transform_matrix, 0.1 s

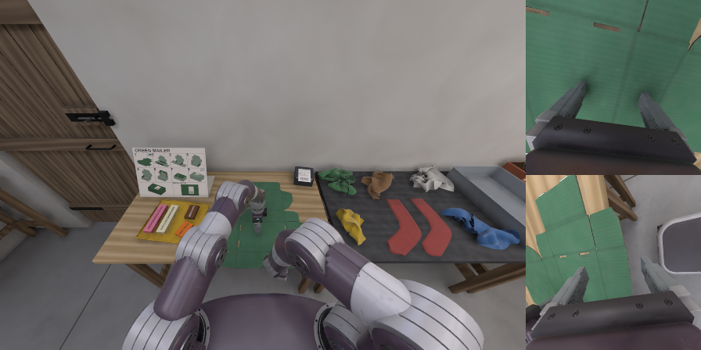R 314 -92 57, 36 -22 -91, -93 2 -37, 94. L 531 18 15, 0 0 -100, 100 -2 0, 94. Base. Camera 23 -1 845, 73 -1 -69, -1 -100 0
right matrix: -0.100 -0.928 0.358 0.314 -0.976 0.021 -0.217 -0.092 0.194 -0.371 -0.908 0.057; gripper: 0.094
left matrix: 0.016 1.000 0.000 0.531 1.000 -0.016 0.000 0.018 0.000 0.000 -1.000 0.015; gripper: 0.094
base: 0.000 0.000 0.000

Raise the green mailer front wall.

right matrix: -0.098 -0.930 0.354 0.315 -0.977 0.021 -0.214 -0.093 0.192 -0.367 -0.910 0.057
left matrix: 0.016 1.000 0.002 0.531 1.000 -0.016 0.001 0.019 0.001 0.002 -1.000 0.012
